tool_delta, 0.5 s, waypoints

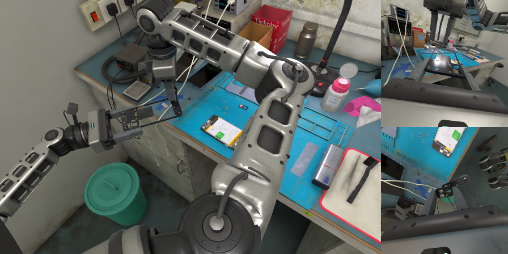R -94 447 473, 0 100 1, 3 1 -100, 39. L -198 490 411, 96 0 29, 29 0 -96, 73. Camera 1353, -8 79 61, 100 9 0

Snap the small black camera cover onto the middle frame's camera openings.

R449537504500500570461 L500500500500500500490
